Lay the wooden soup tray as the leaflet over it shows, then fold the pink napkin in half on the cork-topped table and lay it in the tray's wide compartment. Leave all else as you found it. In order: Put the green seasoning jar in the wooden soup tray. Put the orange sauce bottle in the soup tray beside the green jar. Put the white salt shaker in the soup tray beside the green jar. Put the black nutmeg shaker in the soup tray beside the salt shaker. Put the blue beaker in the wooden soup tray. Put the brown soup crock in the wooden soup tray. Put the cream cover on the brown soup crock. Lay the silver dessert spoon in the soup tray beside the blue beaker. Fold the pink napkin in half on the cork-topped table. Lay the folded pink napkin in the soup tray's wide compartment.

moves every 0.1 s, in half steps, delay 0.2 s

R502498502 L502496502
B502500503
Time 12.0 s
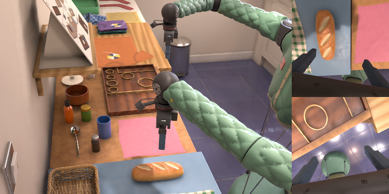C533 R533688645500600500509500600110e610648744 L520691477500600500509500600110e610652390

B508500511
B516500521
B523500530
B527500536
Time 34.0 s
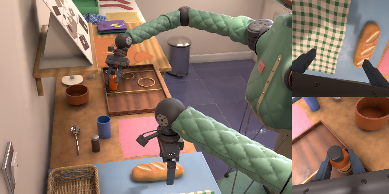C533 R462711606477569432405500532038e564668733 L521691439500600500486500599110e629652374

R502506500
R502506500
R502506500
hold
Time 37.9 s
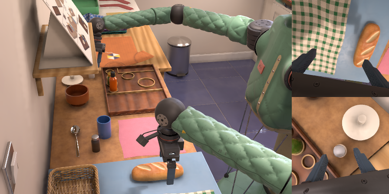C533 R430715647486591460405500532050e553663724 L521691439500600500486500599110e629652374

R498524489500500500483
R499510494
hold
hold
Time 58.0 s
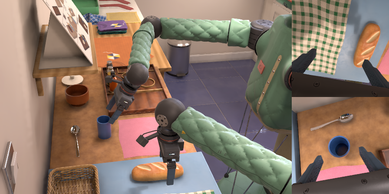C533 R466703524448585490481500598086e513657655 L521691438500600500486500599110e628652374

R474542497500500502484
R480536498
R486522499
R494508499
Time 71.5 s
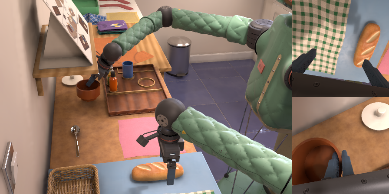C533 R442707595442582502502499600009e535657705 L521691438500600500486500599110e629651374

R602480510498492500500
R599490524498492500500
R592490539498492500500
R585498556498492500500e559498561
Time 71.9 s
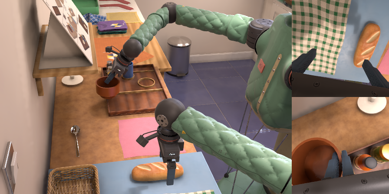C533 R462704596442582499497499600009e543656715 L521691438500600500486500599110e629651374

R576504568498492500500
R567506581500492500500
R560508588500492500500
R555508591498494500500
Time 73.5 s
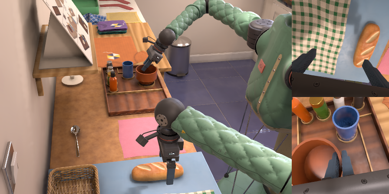C533 R499712642443582489481500598009e600655753 L521691439500600500486500599110e628651374

hold
R502496498
R501496496
hold
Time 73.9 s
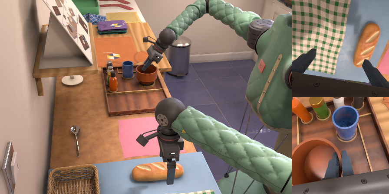C533 R500712642443582489481500598009e600655753 L521691439500600500486500599110e628651374

hold
hold
R504498501
R504502499
R504504499498500498500
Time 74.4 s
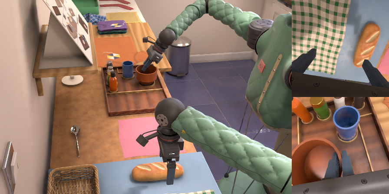C533 R499712642443582489481500598009e599655753 L521691439500600500486500599110e628651374

R504506499
R504506499
R502504498
R502504500
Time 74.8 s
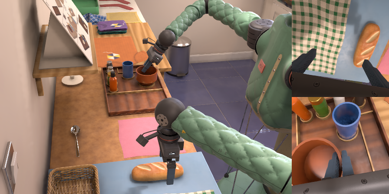C533 R500714641444582489481500598009e599655753 L521691439500600500486500599110e628651374

R502504500
R504502501
hold
R502498498500498500521
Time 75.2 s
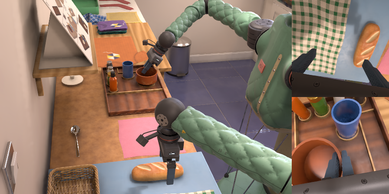C533 R500716641444582489481500598009e599656753 L521691439500600500486500599110e628651374

hold
hold
hold
hold
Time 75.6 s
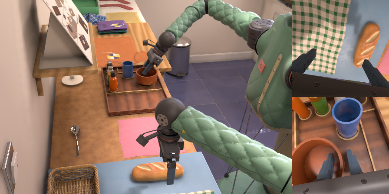C533 R500716641444582489480500598030e599656753 L521691439500600500486500599110e628651374

hold
R502478500
R502458500
R498448500
R490448500
R469450500
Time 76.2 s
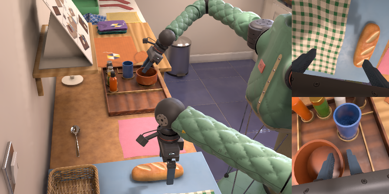C533 R500711641444582489480500598030e599654753 L521691439500600500486500599110e628651374

R445452497
R422460494e438494475
R407474494500500502503e429492469
R399488494
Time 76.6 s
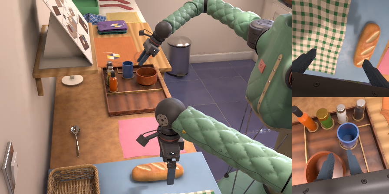C533 R490700641444582489480500598030e591653750 L521691439500600500486500599110e628651374

R399500494500500502508
R399508494
R401514494500502500505
R399518494e427506455
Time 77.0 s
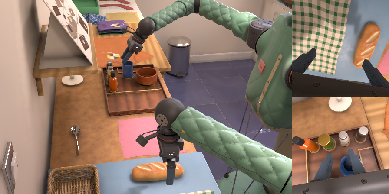C533 R468699639444582488480500598038e577653743 L521691439500600500486500599110e628651374

R399520494502500502505e428506451
R397520494e427510447
R397522494500500502503e429510445
R401518496
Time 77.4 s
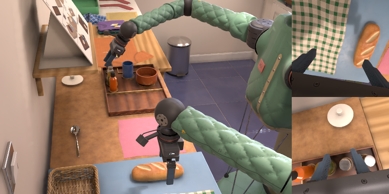C533 R445704638444582489481500598048e563655733 L521691439500600500486500599110e629651374

R401516496
R409518496
R422520494
R442522496e455510452
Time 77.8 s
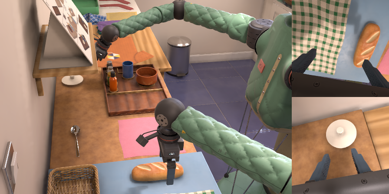C533 R422708637444582488480500598051e550657722 L521691439500600500486500599110e629651374

R464520499e465508462
R485508501e480508478
Re487508485
hold
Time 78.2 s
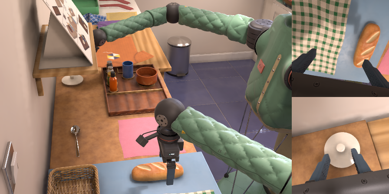C533 R411713636444582489481500598051e545658716 L521691439500600500486500599110e629651374

hold
R488520498500500500497
R476538495500500500492
R475540495
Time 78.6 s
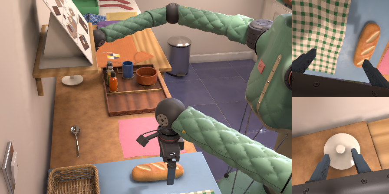C533 R410714636444582489481500598051e544659715 L521691439500600500486500599110e629651374

R482528498500500500476
R492512498
hold
hold
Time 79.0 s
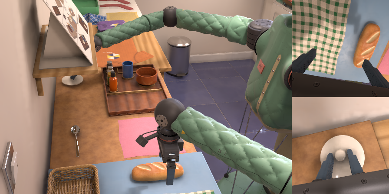C533 R405722634444582489480500598025e541662712 L521691439500600500486500599110e629651374

R502500502500500500492
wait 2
R506484501
R512468500
R529452498
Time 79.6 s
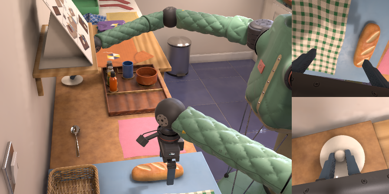C533 R405722634444582489480500598025e541662712 L521691439500600500486500599110e629651374

R552444494e516482520
R573440492e525474529
R585444493
R589448493500500500500
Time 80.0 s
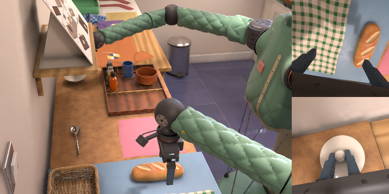C533 R413712634444582489481500598025e546657718 L521691439500600500486500599110e629651374

R591450496
R595454497
R597458495e536488532
R599464495e535484529
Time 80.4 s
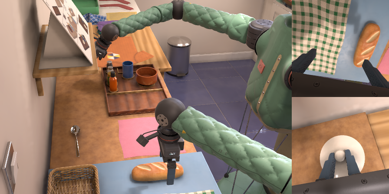C533 R433701632443582489481500598025e556654728 L521691439500600500486500599110e629651374

R599470495e537488530
R601478496
R603482496
R605490497
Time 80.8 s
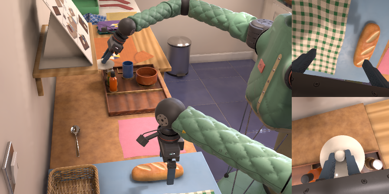C533 R454694631443582489481500598025e567651736 L521691439500600500486500599110e629651374

R602494498
R605498497e540500526
R603504496e538498522
R603510496e539502520
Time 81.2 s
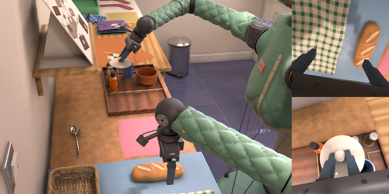C533 R476692630443582489481500598025e578651743 L521691439500600500486500599110e629651374

R594516499e535504517
R578520497
R560524498
R539528500
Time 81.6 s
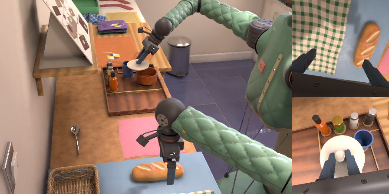C533 R498695629443582489481500598025e587651748 L521691439500600500486500599110e629651374

R518526500
R506512499
hold
hold
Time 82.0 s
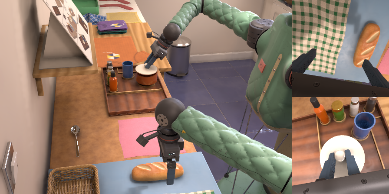C533 R504701629444582489480500598025e590653749 L521691439500600500486500599110e628651374

hold
hold
R504500503
R504502503
R504504501
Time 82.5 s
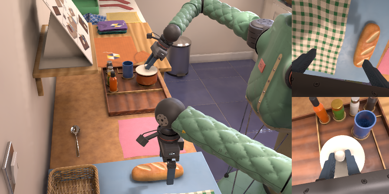C533 R504702629444582489481500598025e590653749 L521691439500600500486500599110e628651374

R504506501
R504506501
R502504502
R502502502
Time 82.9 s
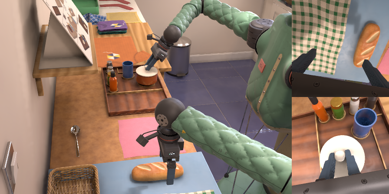C533 R505703629444582489480500598025e590654749 L521691439500600500486500599110e628651374

hold
R502498500500500500516
hold
hold
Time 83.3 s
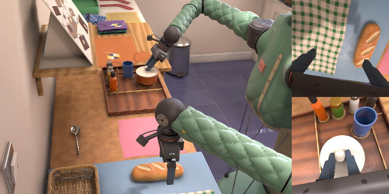C533 R505704630444582489481500598025e590654750 L521691439500600500486500599110e628651374

hold
hold
hold
R502482500
R498470498
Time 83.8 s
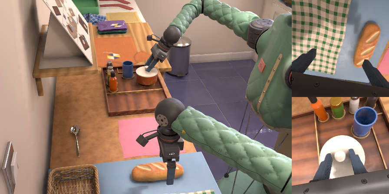C533 R505704629444582489481500598041e590654750 L521691439500600500486500599110e628651374

R490468488500504500500
R481476474500510498500
R465484452501518496500e402494450
R449490437501526496500e378494428
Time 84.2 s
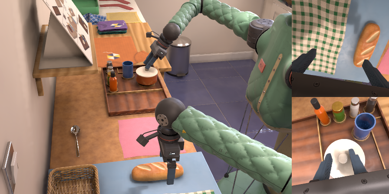C533 R502698626444582491484500599041e584653747 L521691439500600500486500599110e628651374

R444496423501532496500e365500412
R447502418501532496500e369504400
R450506414499532496500e377508394
R454510415499532496500e389508392
